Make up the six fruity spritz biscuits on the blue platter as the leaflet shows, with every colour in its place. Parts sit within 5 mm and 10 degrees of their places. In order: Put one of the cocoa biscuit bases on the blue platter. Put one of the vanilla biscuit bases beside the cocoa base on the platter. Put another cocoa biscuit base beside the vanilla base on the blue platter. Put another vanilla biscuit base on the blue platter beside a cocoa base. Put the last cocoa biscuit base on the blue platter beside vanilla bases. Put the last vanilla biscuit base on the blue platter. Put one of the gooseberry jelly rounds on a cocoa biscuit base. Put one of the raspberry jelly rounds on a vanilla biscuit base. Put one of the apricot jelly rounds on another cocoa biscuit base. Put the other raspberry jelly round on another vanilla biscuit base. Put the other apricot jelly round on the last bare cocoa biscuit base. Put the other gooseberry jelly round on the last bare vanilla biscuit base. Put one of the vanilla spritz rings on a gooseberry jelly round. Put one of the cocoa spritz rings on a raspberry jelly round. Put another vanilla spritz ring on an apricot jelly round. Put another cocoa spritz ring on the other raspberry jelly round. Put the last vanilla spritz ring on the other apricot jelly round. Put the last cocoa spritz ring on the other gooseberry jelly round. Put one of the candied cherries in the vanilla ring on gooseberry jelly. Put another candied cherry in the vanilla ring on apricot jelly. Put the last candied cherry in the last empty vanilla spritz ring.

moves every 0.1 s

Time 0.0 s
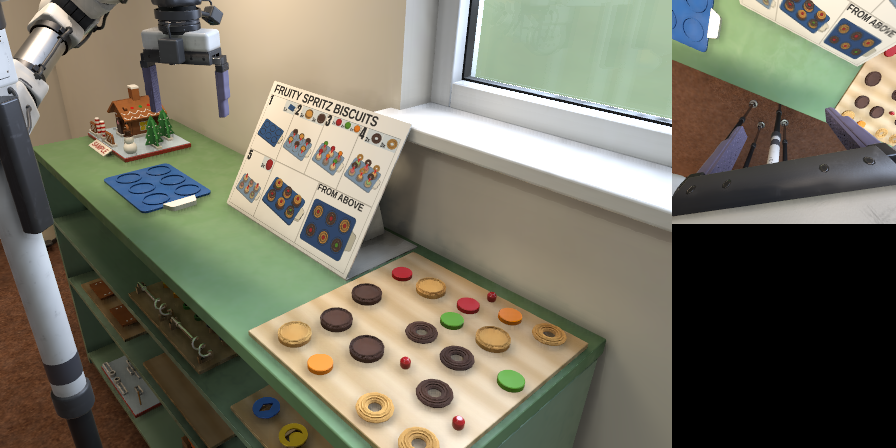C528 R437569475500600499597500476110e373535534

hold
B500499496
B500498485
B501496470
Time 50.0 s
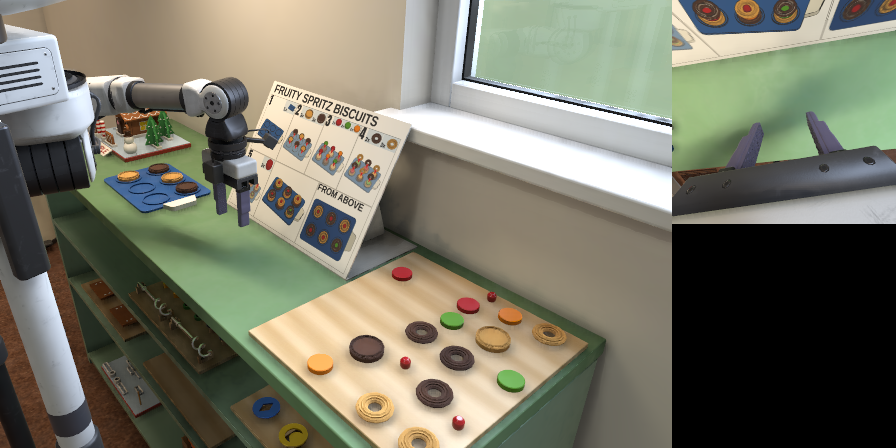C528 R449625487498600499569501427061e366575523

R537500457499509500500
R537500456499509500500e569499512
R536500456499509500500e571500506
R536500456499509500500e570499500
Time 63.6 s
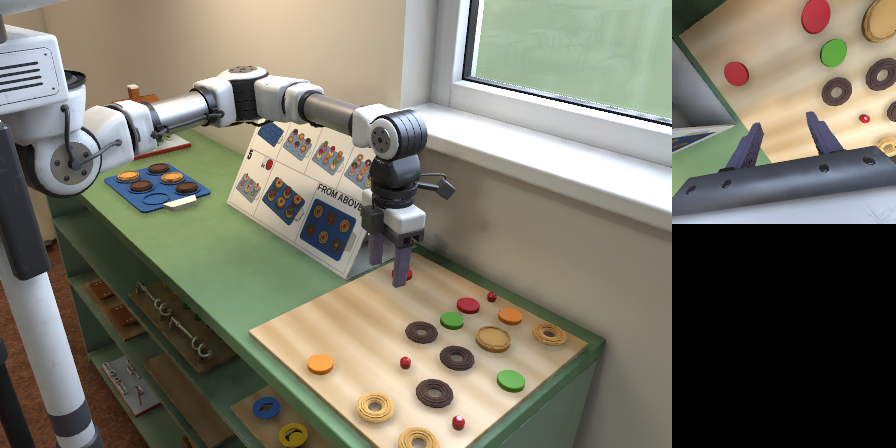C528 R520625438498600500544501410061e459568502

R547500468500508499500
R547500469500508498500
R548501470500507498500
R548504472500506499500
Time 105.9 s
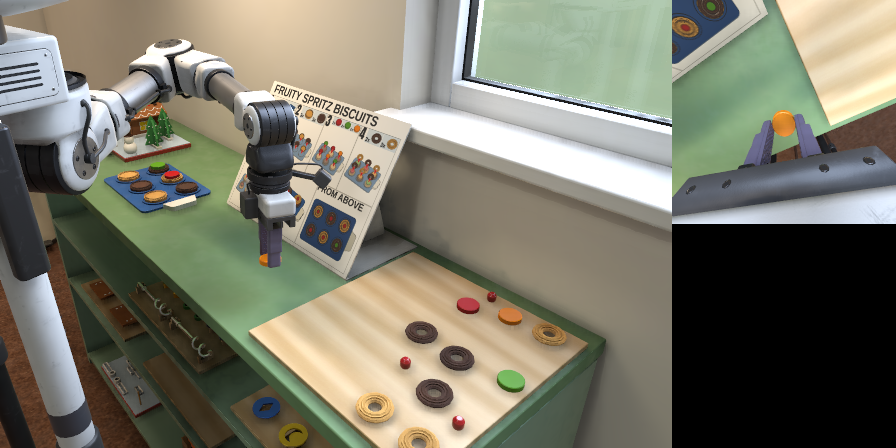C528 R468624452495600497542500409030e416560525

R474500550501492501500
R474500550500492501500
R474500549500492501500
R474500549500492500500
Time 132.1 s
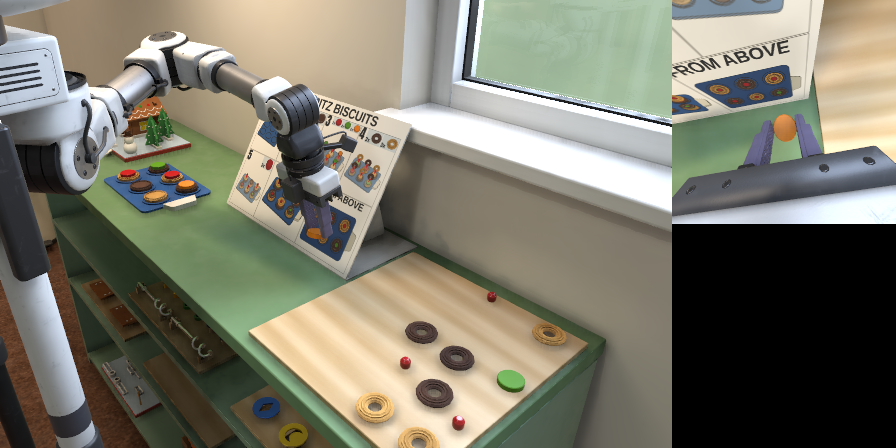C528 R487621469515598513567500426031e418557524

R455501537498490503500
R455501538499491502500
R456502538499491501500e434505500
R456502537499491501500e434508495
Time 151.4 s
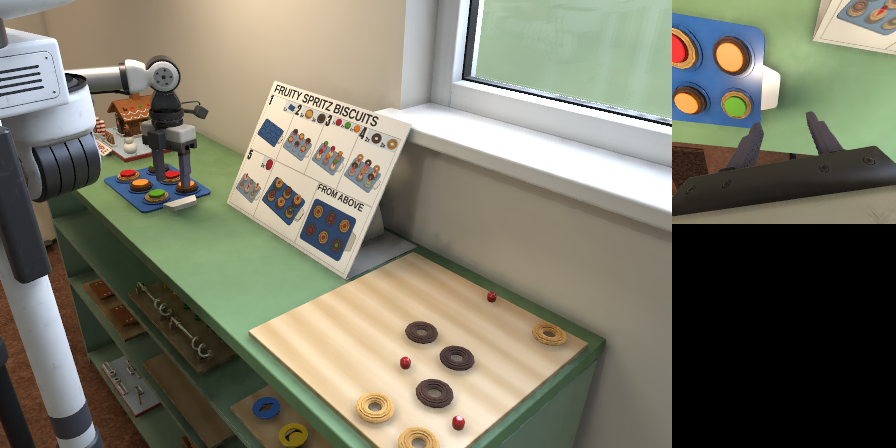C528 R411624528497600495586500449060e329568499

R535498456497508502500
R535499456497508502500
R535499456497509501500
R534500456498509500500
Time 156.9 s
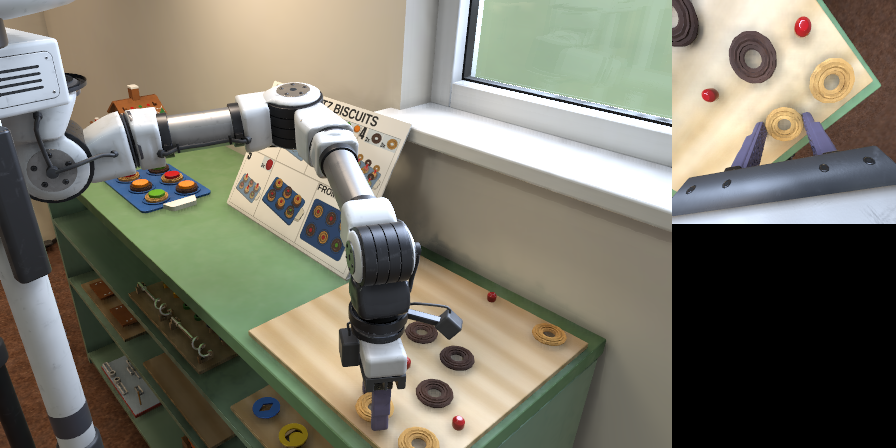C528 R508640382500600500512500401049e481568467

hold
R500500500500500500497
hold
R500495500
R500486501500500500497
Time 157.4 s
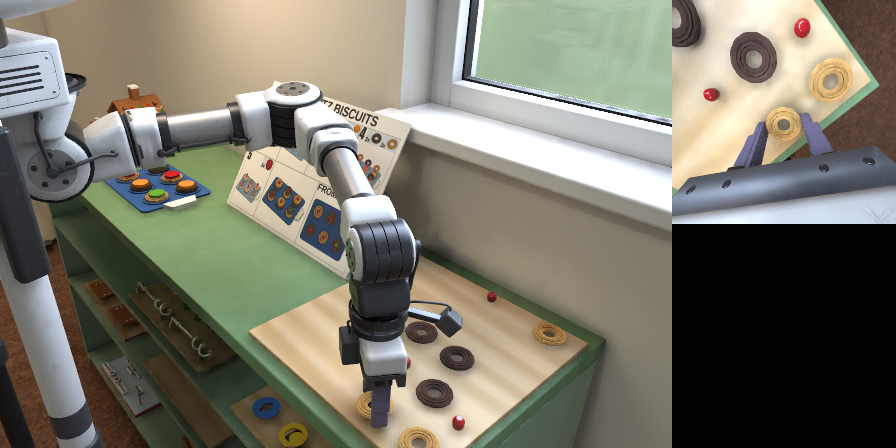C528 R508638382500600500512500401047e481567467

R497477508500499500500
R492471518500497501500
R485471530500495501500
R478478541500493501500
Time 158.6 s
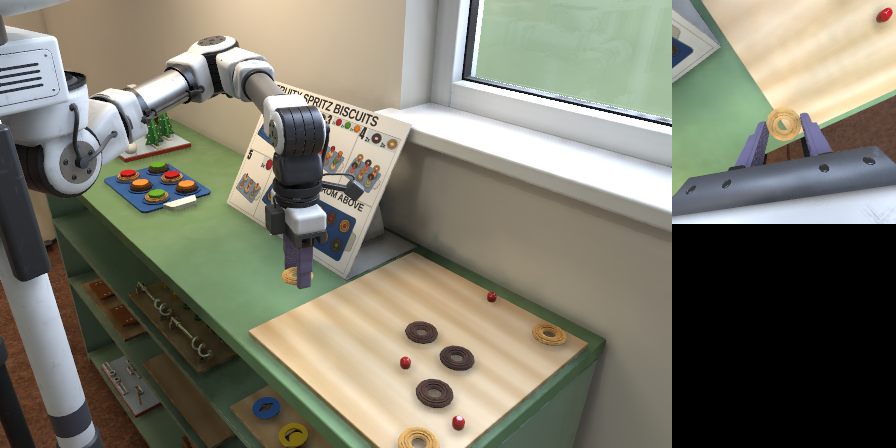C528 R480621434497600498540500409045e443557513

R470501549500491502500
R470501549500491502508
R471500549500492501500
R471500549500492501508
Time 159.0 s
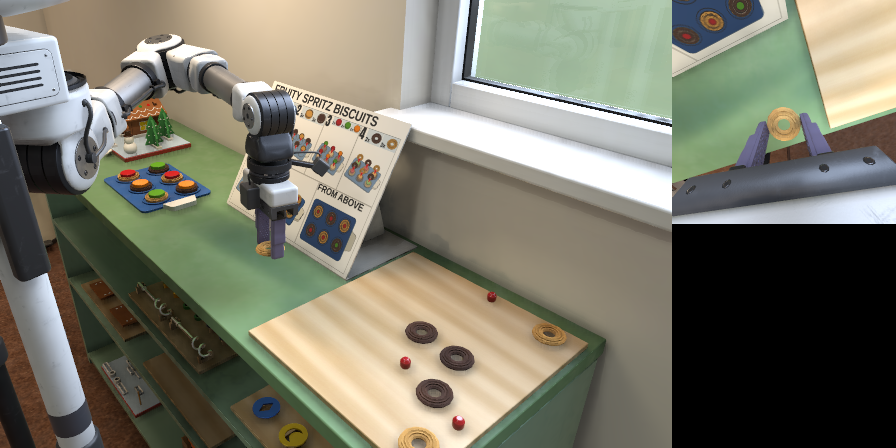C528 R467621455496600497552500414044e416558525

R470501549500491501500
R470502548500491500500
R470501548500492500508
R470501549500492501500
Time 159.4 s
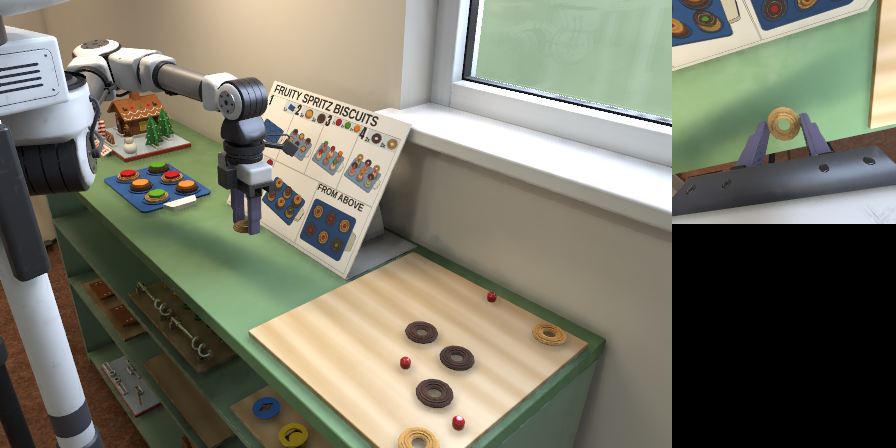C528 R455622476496600496562499422043e384561527

R470501549501492501500
R470501548501491500500
R470501548501491500508
R469501548501492501500
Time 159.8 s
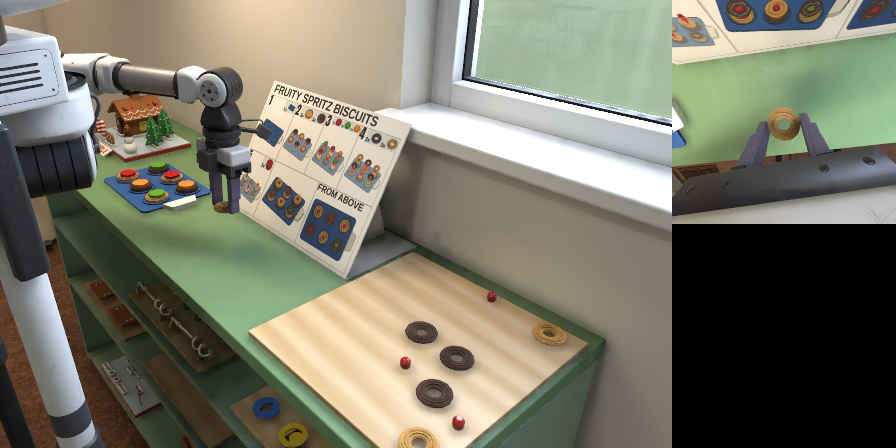C528 R442622497497600496572499430043e359563520

R470501548501492501500
R470501548500491500500
R469501548500491500500e469506480
R469500548501492500508e474507482
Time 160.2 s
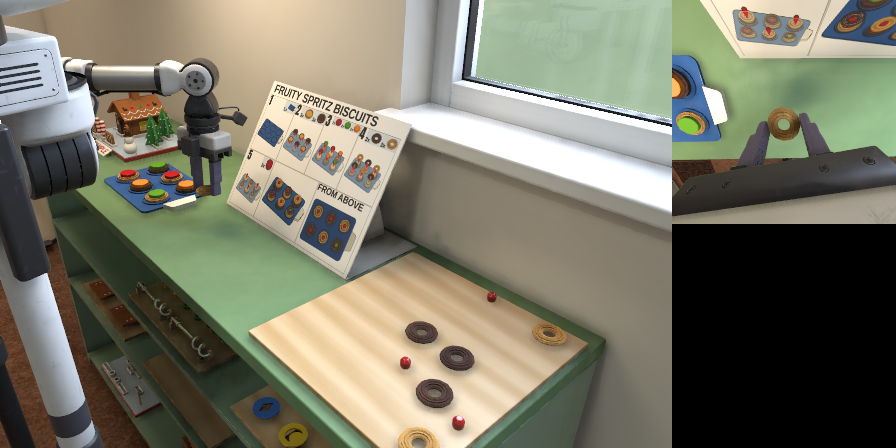C528 R429623518497600495580499440042e343566511

R470500548502492500500
R470500548501491500500
R470501548501491500500
R469500548502491500500
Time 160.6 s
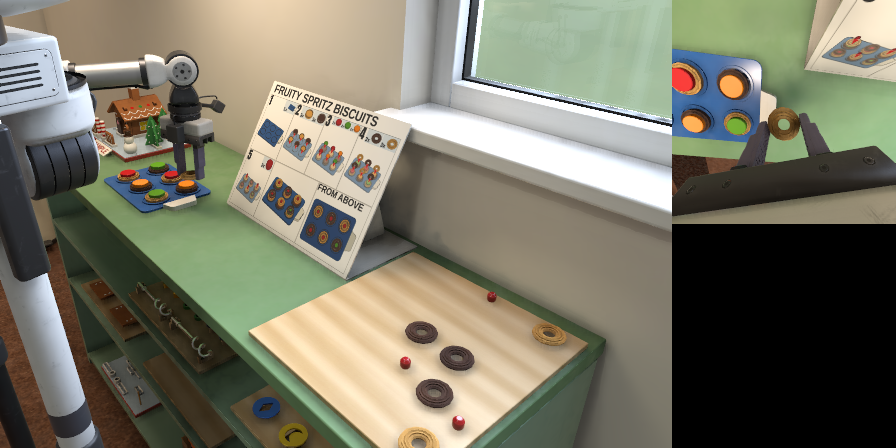C528 R416623539498600496587499451042e336567505

R469500548502491500500
R469499548501491500500
R470499548501491500500
R470499548502491500500
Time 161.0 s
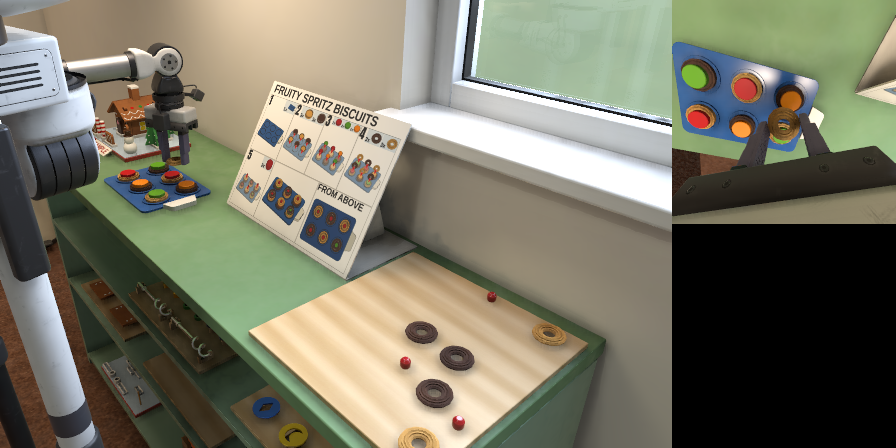C528 R403623560499600497593499463042e334567504

R470500548502491500500
R469501548502491500500
R470503546502491500500
R471505544502492500500
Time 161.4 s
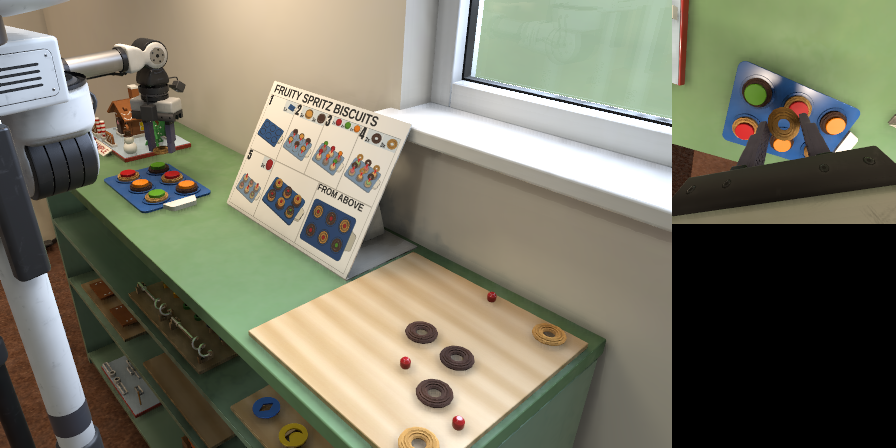C528 R390623580500600498597499476042e337568507

R476507536502495500500
R484508524
R492506513501499501500
R498503505
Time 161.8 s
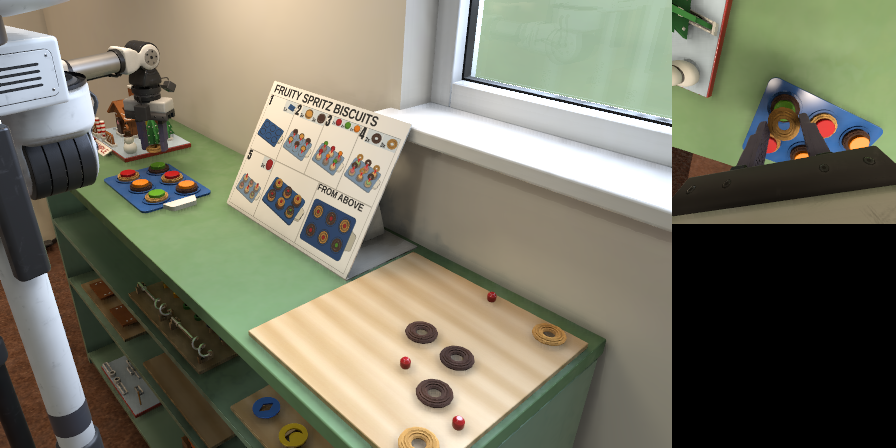C528 R383626589500600500598500480042e341569510

hold
hold
hold
R501509500
R501519499
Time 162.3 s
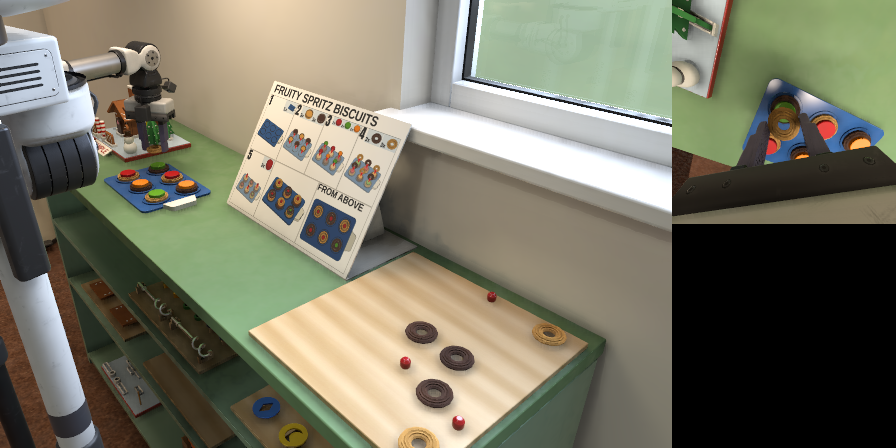C528 R383628589500600500598500480042e341570510

R501521499
R500516499500500499500
R500510499
R500506500
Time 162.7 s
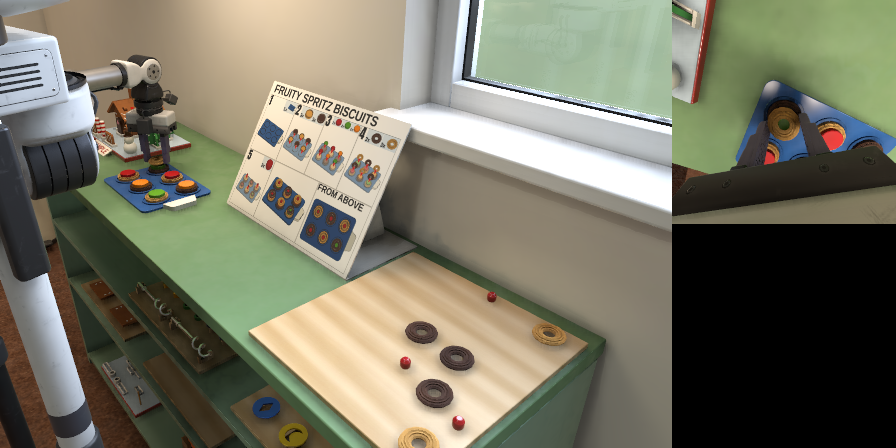C528 R384635589501600500598499480042e341574510

R501503500
hold
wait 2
R500500500500500500518
hold
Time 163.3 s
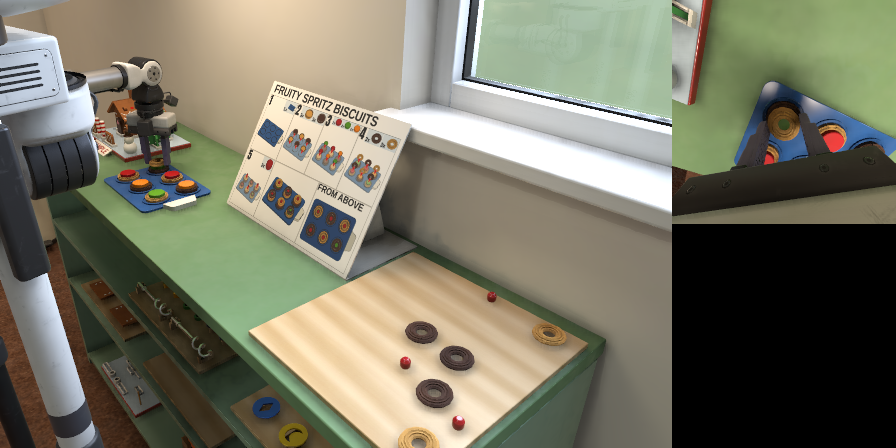C528 R384636589501600500598499480042e341574510

hold
hold
hold
hold
R500495500
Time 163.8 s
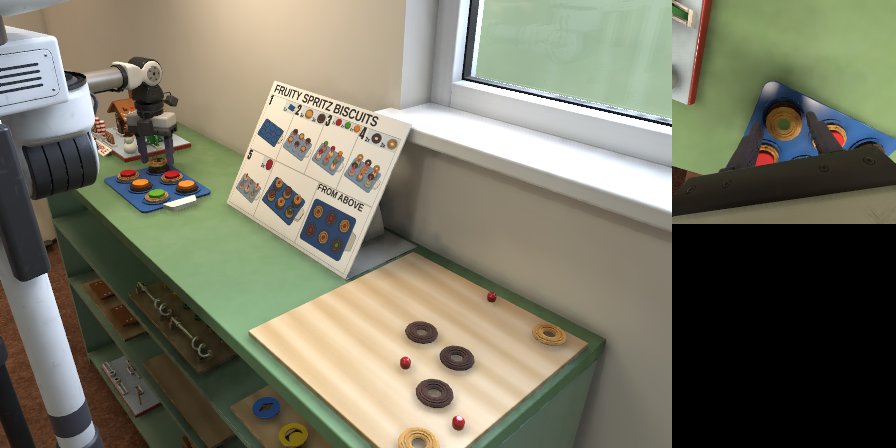C528 R384636589501600500598499480060e341574510

R500487499500500501500
R504478494500501501500
R512473487500503500500
R521476476500505500500
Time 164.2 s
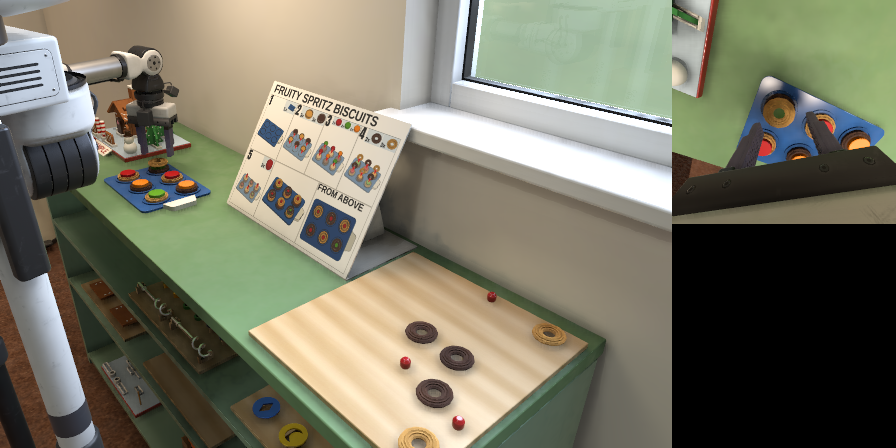C528 R386627586500600500597500478060e340570509

R530484466500507500500e491495492
R535491461500508500500
R537496459499509500500
R537498458499509500500
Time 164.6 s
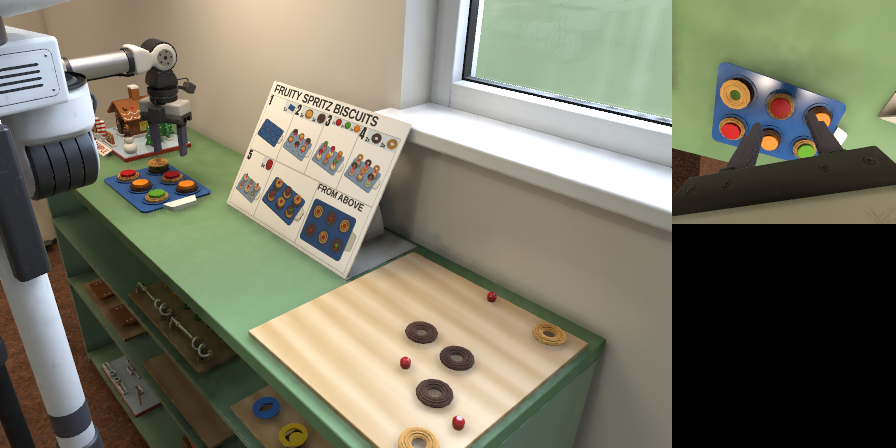C528 R400622570499600501594501466060e337567506

R537499458499509499500
R538499458499510499500
R538500458500510500500
R538500458500509500500
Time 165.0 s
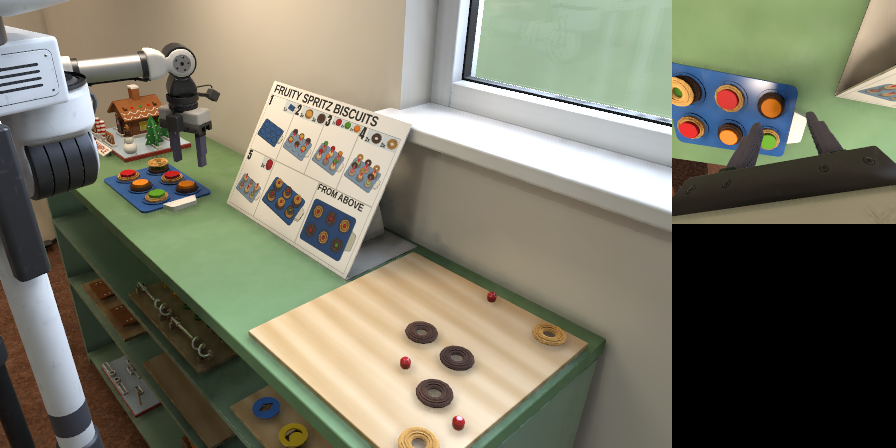C528 R416622552499600501588501453060e338566507

R537500459499509500500
R537500459499510499500
R537500459499510499500
R537499458499509500500
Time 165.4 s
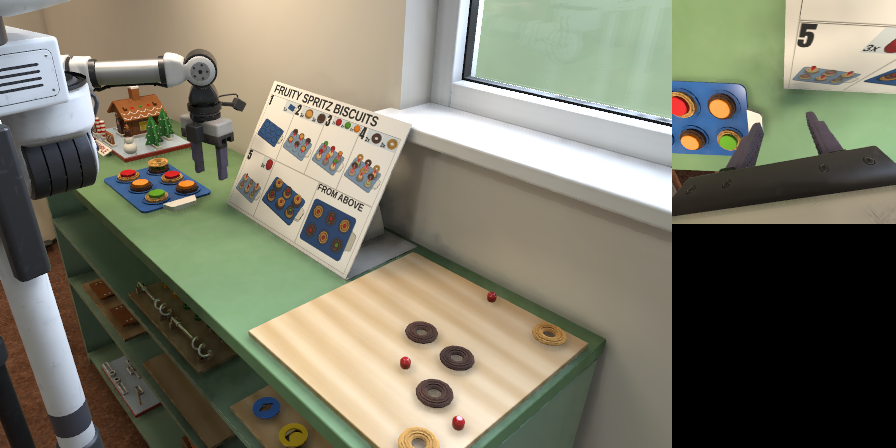C528 R431622534500600500581500441060e344566512

R537499458500509500500
R537500458500509500500e529501518
R537500459499509499500
R537501459499509499500
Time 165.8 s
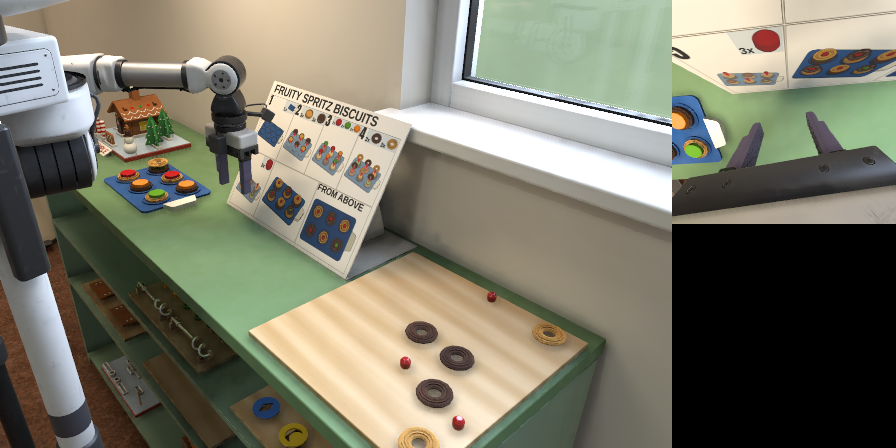C528 R447622516500600500573501431060e357565520

R537501458500510500500
R537500458500510500500
R537500458499509500500
R537500459499509500500
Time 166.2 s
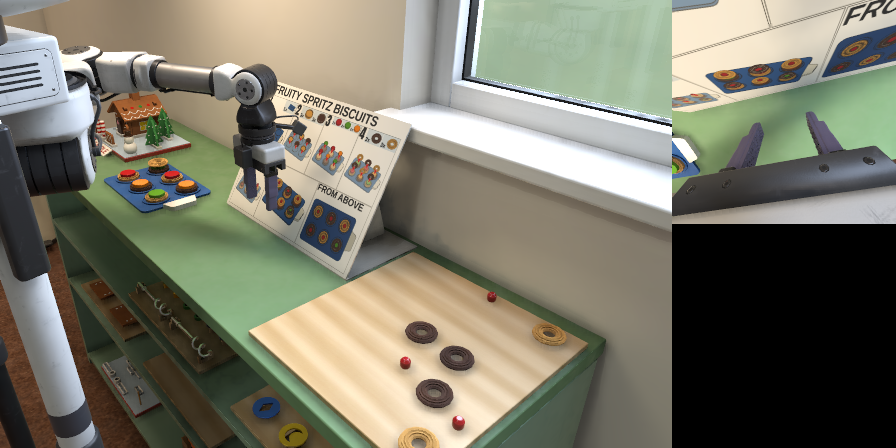C528 R463622497499600500562501422060e378563526

R537500459500509499500
R537499458500509499500
R537499458500510500500
R537500459500510500500
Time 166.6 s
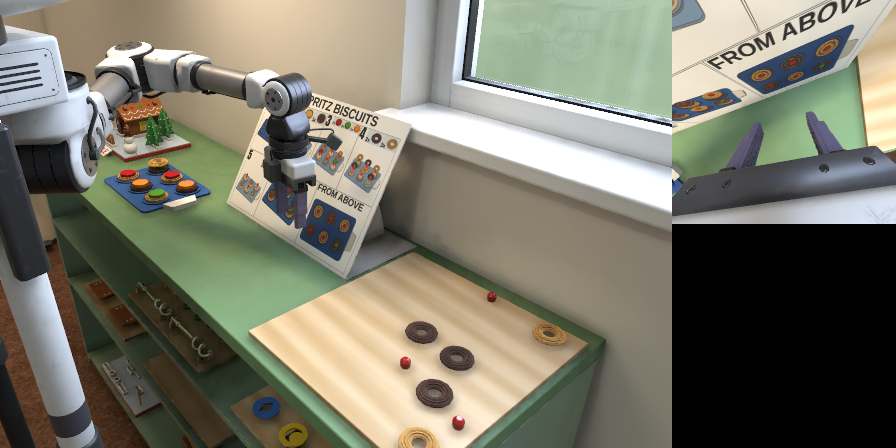C528 R478622479499600501550501414060e403562527

R537501459499509499500
R536501458499509499500
R536501458500510500500
R537501458500510500500
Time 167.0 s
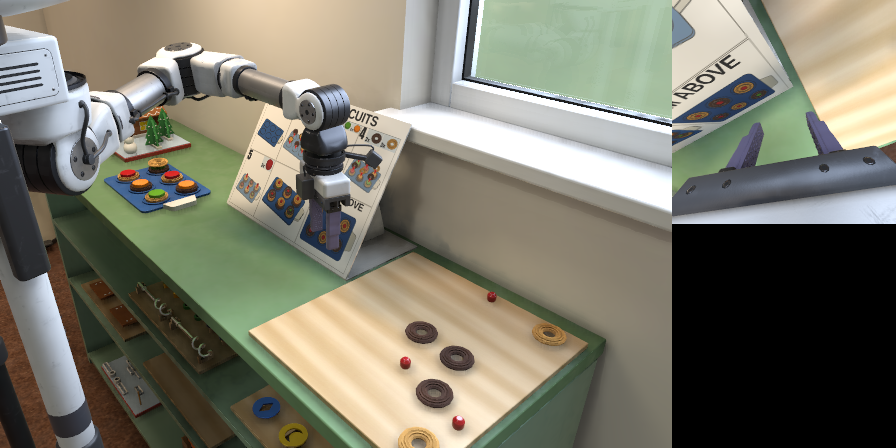C528 R494622461499600500538501407060e428561521

R537502458500510499500
R537502459500510499500
R537503459500510500500
R536505459499510500500
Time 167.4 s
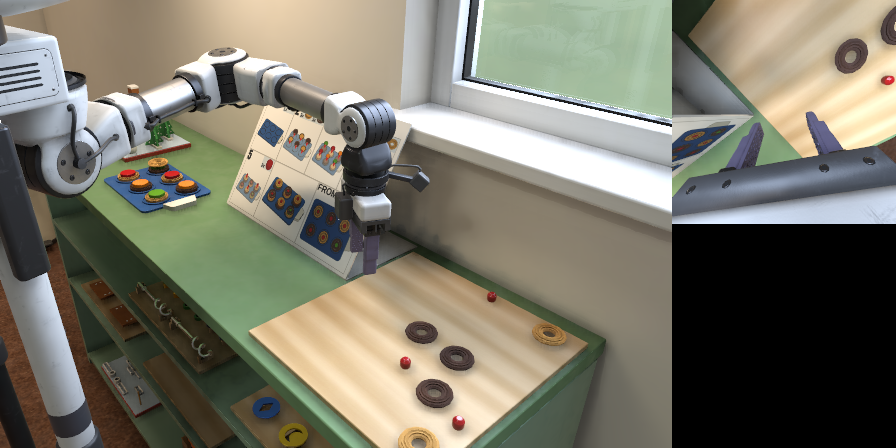C528 R510623443499600501523501403060e450562509

R536507458499510499500
R535509460500509499500
R533511463500508499500
R527512470500506499500
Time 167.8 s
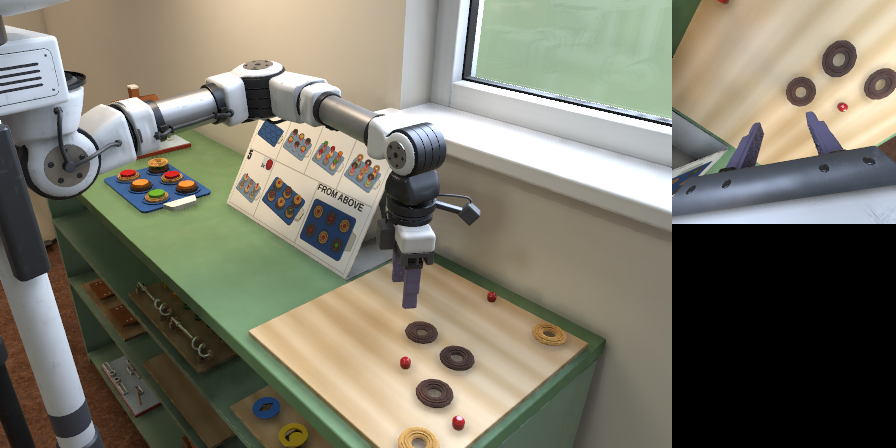C528 R524627425499600500510500400060e466565493

R518510480
R510507490500501500500
hold
hold
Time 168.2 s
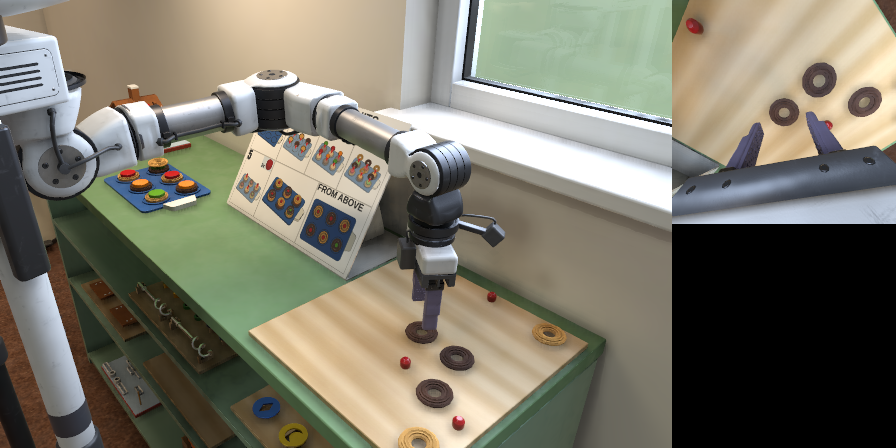C528 R530630420499600500507500400060e471567487

hold
hold
R500511500500500499500
R500521500
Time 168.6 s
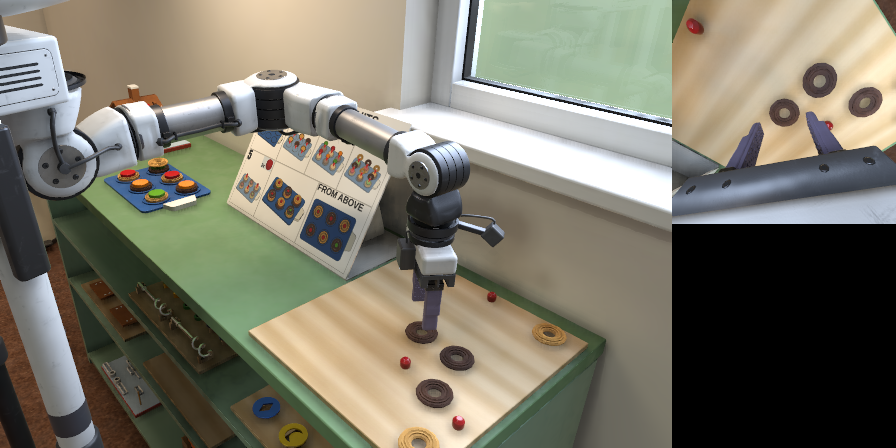C528 R529631420500600500507500400060e471567487

R500522500499500499500
R500517500e500513501
R500511500
R500507500
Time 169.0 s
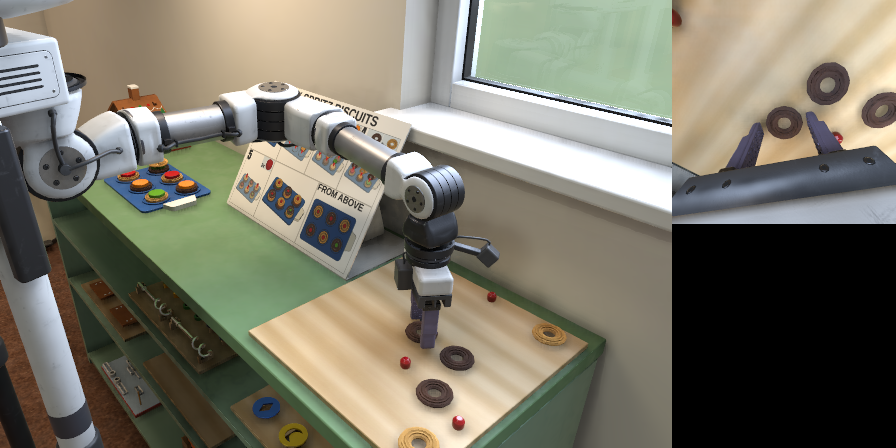C528 R530639420501600499507499400060e471572488

hold
hold
hold
R500500500500501500497
hold
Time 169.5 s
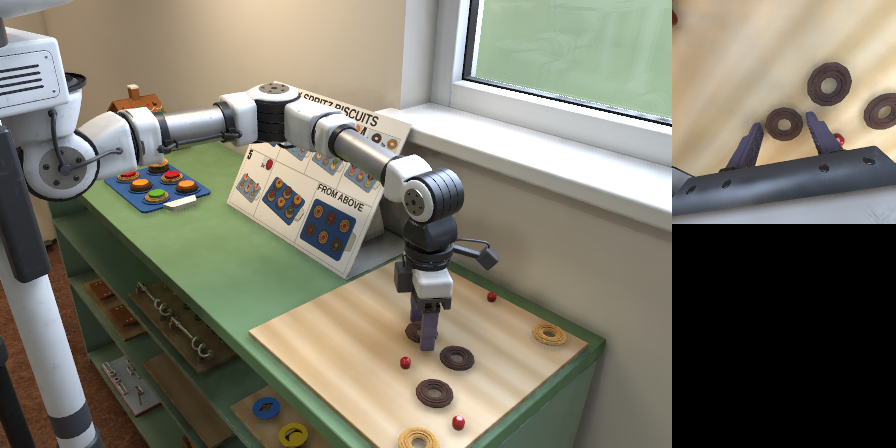C528 R530640420501600499507499400060e471573488

hold
hold
hold
R500500500500500500497
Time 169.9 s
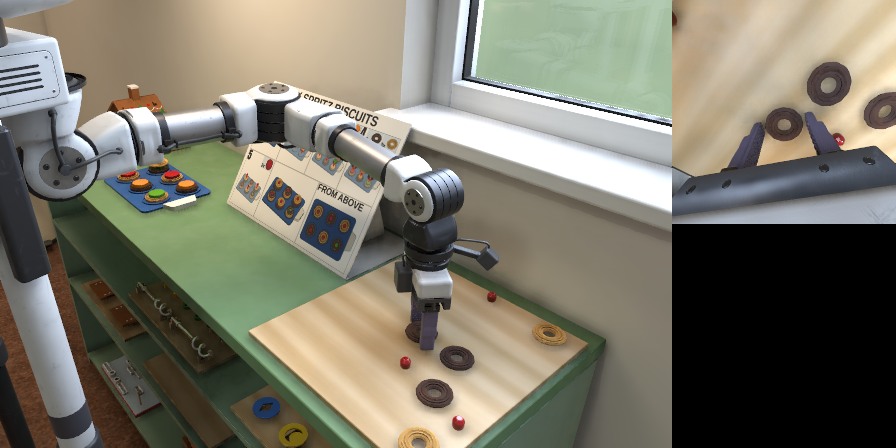C528 R530640420501600499506499400057e471573488

hold
R500500500500500500497
hold
R500500500500500500497
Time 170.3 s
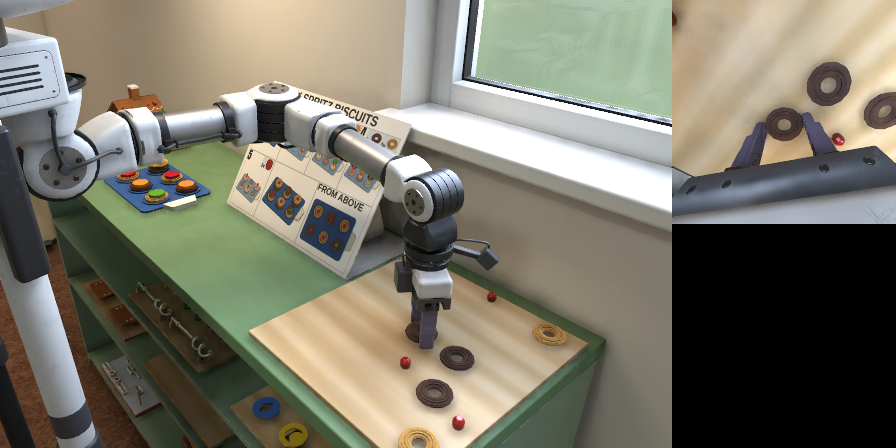C528 R530640420501600499506499400051e471573488

hold
R500500500500500500497
hold
hold
R500495501501500500497
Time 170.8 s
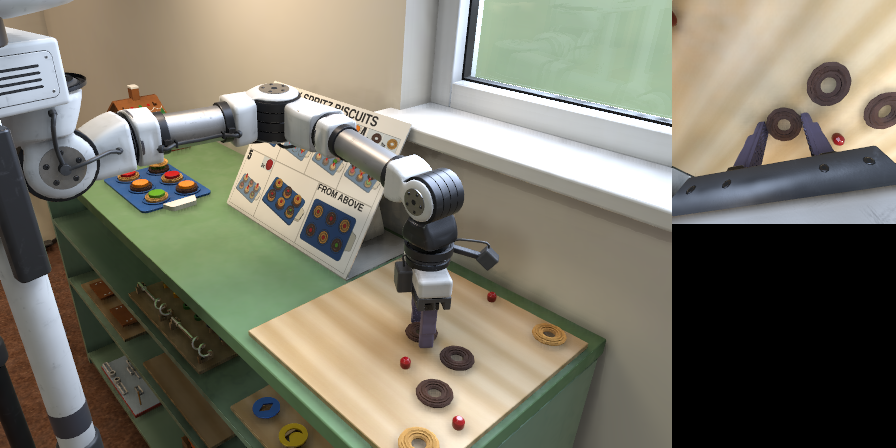C528 R530640420501600499506499400047e471573488

R499486501
R495477505500498500500
R488471513500496500497
R479472524500495500500
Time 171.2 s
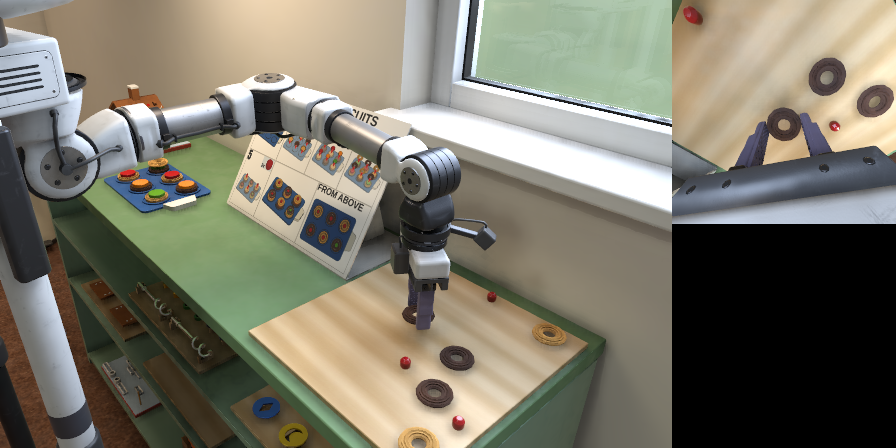C528 R527631423501600500509500400045e468568491

R470479534500493500500
R465487540500491500500
R463491542500491501497
R463494543500491501500
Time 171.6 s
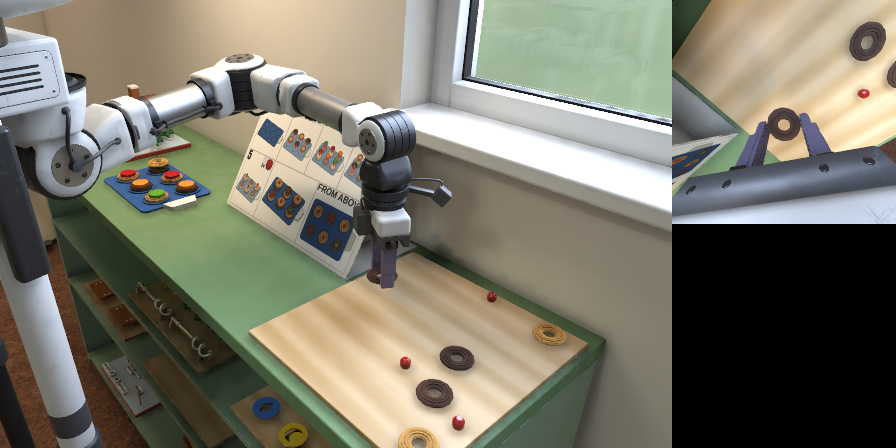C528 R513624439501600500521500402043e454563506

R462496543500491501500
R462497543500491501500
R462498543500491501500e448502527
R462499543500491500500
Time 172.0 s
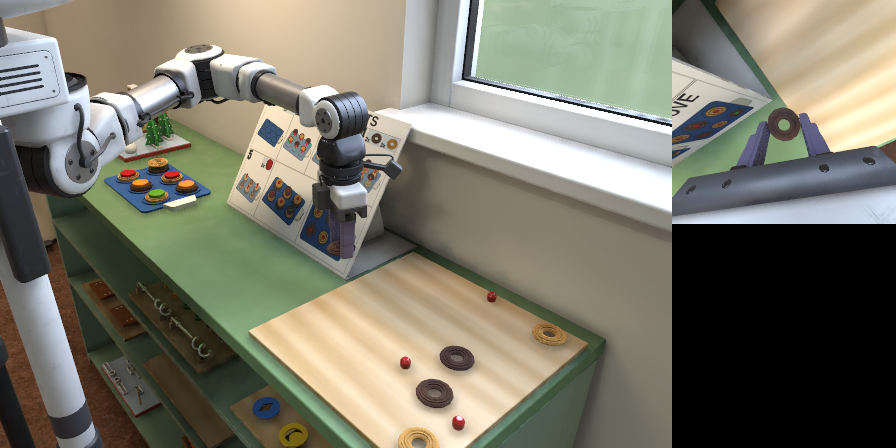C528 R497623457501600500534500406042e432562520

R462500543500491500500
R462500542500491501500
R463500542500491501500
R463501542500491501500
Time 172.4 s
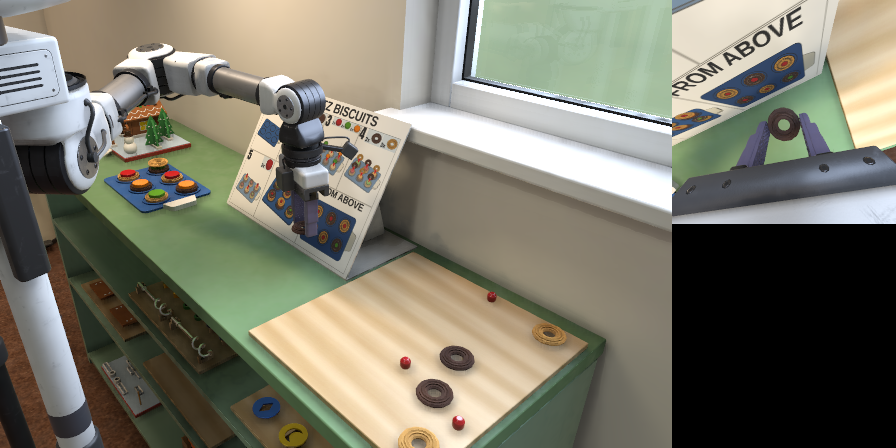C528 R481622476501600500546500411042e407563527

R462501543500490501500
R462500543500490500500
R462500543501491500500
R463500542501491501500
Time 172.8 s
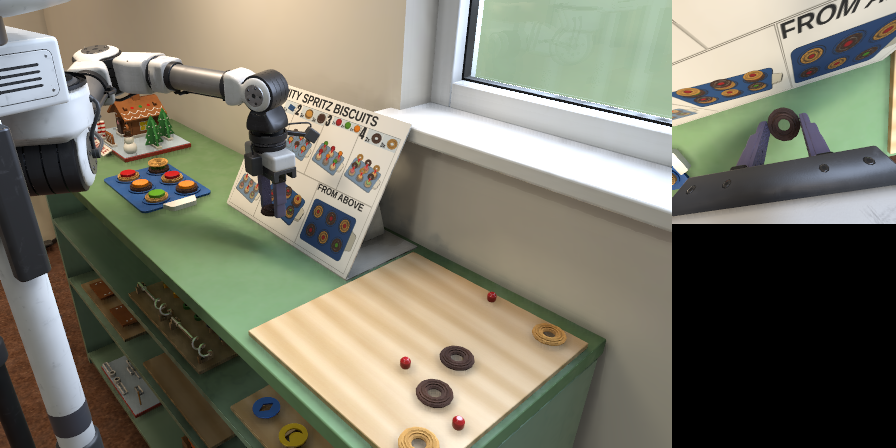C528 R465623494501600500558500419042e381564527

R463500542500491501500
R462500542500491500500
R462500543500491500500
R462500543500491501500
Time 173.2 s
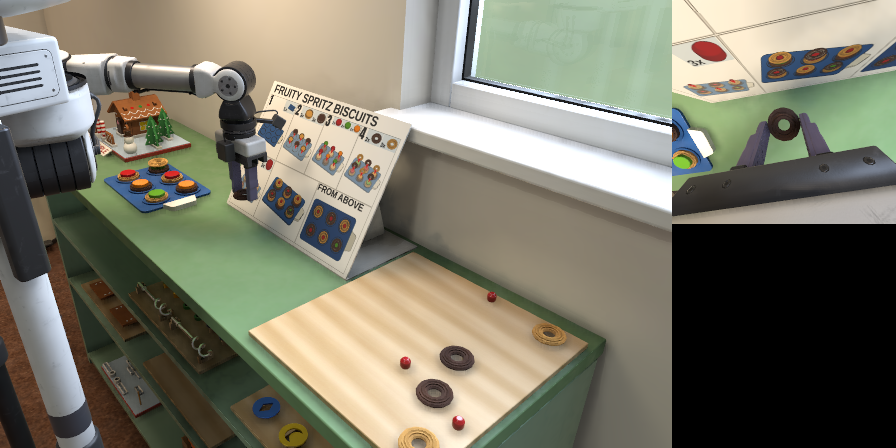C528 R449623513501600500569499427042e359565520

R462500542500491501500e465505482
R462500542501491500500
R463500542501491500500
R463500543500490501500
